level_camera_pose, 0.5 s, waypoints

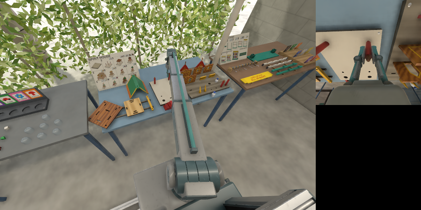R 111 767 969, 0 100 0, 93 0 36, 16. Base. Camera 832, 0 79 61, 100 0 0
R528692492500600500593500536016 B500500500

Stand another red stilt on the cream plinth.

R528695492500600500593500536000
